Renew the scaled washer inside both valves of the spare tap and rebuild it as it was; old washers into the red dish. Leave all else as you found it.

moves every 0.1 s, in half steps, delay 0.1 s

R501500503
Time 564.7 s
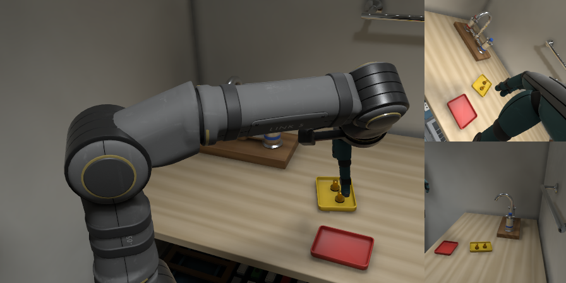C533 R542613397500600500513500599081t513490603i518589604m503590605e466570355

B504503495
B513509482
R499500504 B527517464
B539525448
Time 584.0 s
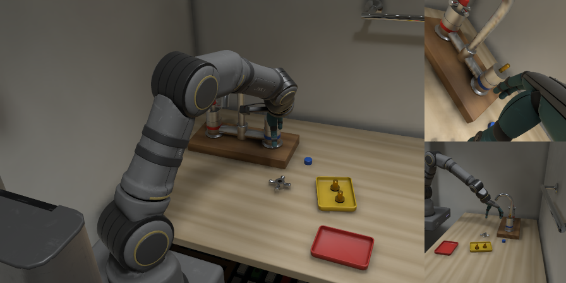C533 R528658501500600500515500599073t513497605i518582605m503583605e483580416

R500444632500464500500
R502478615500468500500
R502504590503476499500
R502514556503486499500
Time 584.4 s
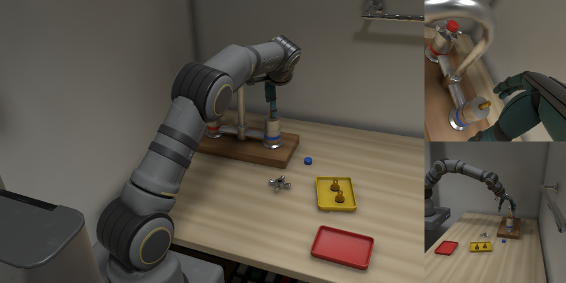C533 R528650521500600499497501600073t513497605i518582605m503583605e489590428

hold
hold
hold
hold
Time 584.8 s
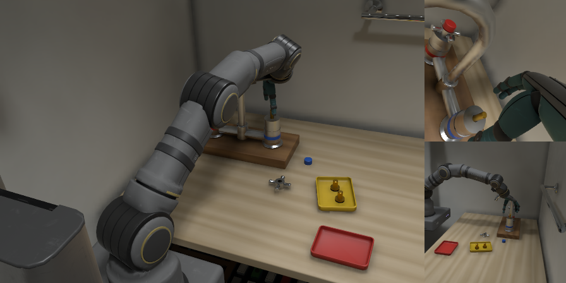C533 R528651526500600500492500600073t513497605i518582605m503583605e491597434

hold
hold
hold
R503498499
R503496499
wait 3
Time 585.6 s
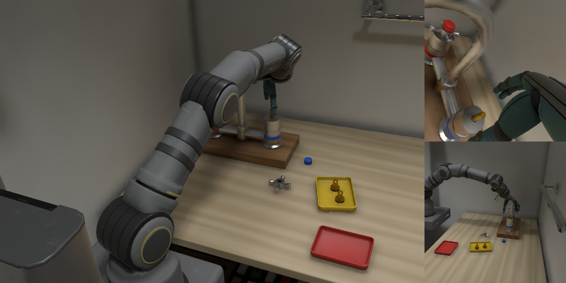C533 R528651526500600500492500600073t513497605i518582605m503583605e491597434

R500518500t500502500i500497500m500497500
R500538500t500508500i500491500m500492500
R500560500t500512500i500488500m500488500
R500570500t499511500i500488500m500488500
R500564500t499511500i500488500m500488500
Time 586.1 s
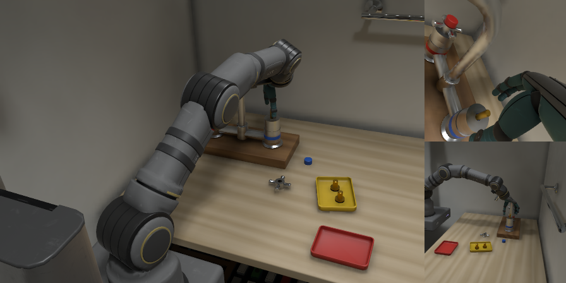C533 R528655526500600500492500600060t513503605i518575605m503576605e492598434

R500550500t500511500i500490500m500489500
R501530498i500495500m500495500
Rt500498500i500499500m500495500
Rt500501499i500498499m500499499
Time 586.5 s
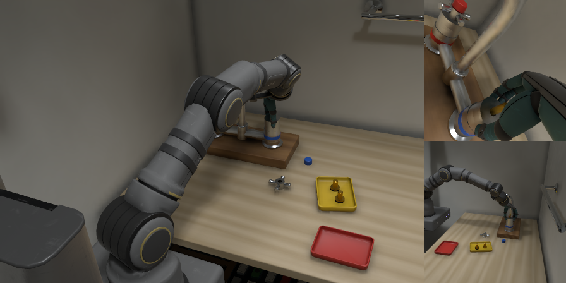C533 R528664526500600500492500600038t513513605i518564605m503564606e493600435

Rt500505499i499494499m500498499
Rt501510499i499492499m500497499
hold
R501498498t501510499i500491499m500494499
R500486500
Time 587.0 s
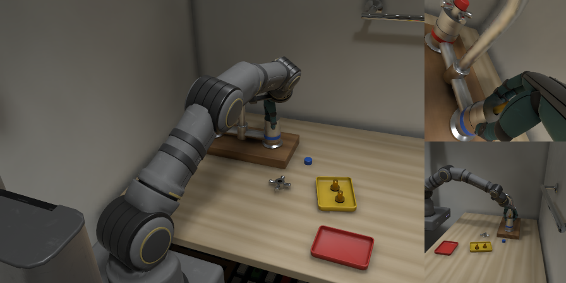C533 R528665526500600500492500600037t513514605i518563605m503564605e493600435

R500470500
R500440500
R501414498
R501402498
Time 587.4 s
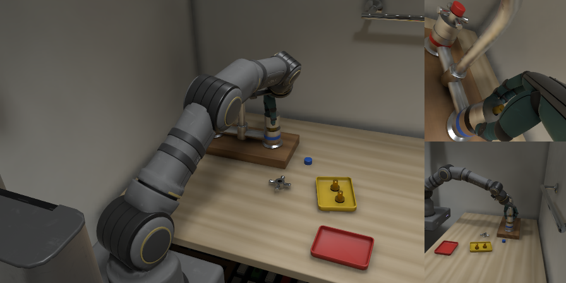C533 R528660526500600500492500600036t513514605i518562605m503563605e493599435

R499406496
R493430489
R485458476
R469496449
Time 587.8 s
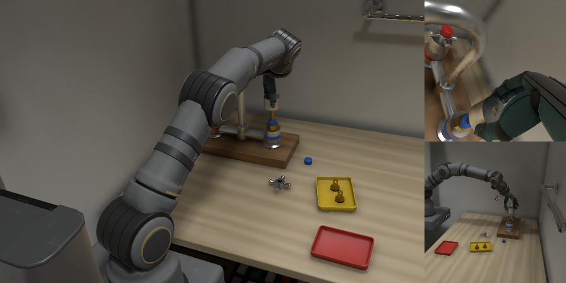C533 R528647525500600500492500600036t513513605i518562605m503563605e491596433

R453526424
R440556405
R435576396
R435590396
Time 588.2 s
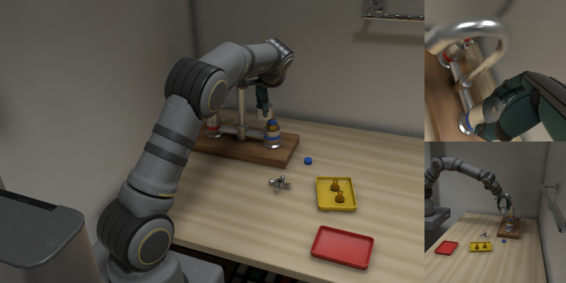C533 R521650514500600501492499600036t513513605i518562605m503563605e487586425

R438598400
R445604411t499511498m501497499
R456610427
R470612451
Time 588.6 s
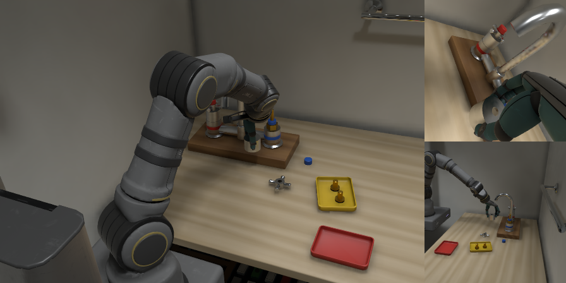C533 R511665499501600501492499600037t513513605i518562605m503563605e483579415

R484610473e547530512
R493592489
R497570497
R500542500t502511499i499493499
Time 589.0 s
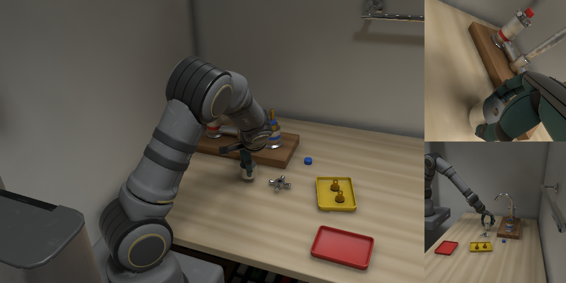C533 R509682495500600500492500600037t512513604i518562605m504563605e489582415

hold
hold
hold
hold
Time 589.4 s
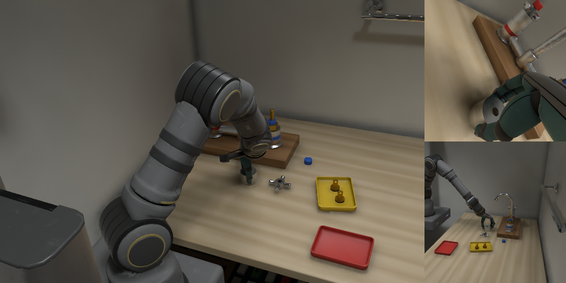C533 R509685495500600500492500600037t513513605i518562606m504563605e492585416

hold
hold
R500502500
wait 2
Rt501508499i500495499m500497500
R500502500500502500500t500503500i500498500m500499500
Rt500499500i500501500m500501500
Rt500499500i500501500m500502500
R500502500500502500500t500498500i500502500m500502500
R502498501t500498500i500503500m500503500
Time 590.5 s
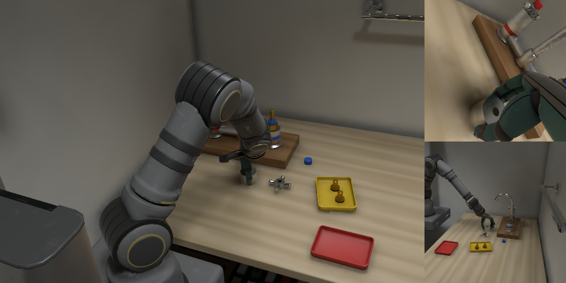C533 R509686495500600500493500600040t513512605i518563606m504564605e492585416

R500488500500500500500t500495500i500507500m500506500
R501472503500498500500t500490500i500512500m500511500
R499448515500500500500i500512500m500510500
R499426532500506500500
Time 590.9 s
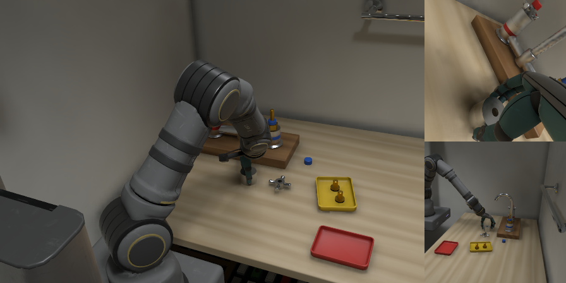C533 R508684495500600500493500600050t512507605i518570606m503570605e491584416

R501414558499516502500
R506408580499524502500
R516408595500528500500m500501500
R529408599500532500500
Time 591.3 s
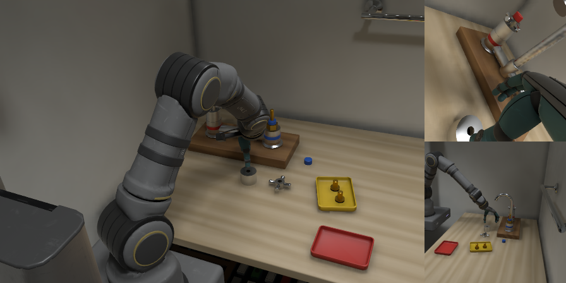C533 R509673502500600500499500600064t512501605i518578606m503577605e483581419

R545412594501532498500
R562414588500534500500
R577426576500534500500
R586440564501534498500
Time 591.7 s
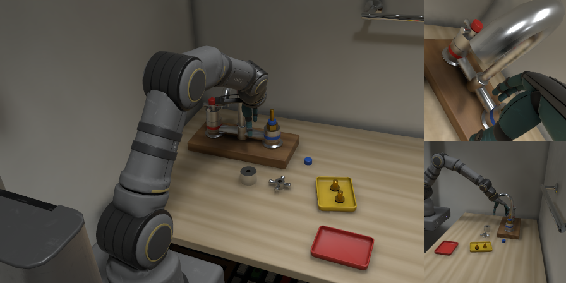C533 R514659517500600500516500599064t512501605i518578606m503577605e478583427

R574462547501528498500
R555478530503520499500
R533490516
R517496506
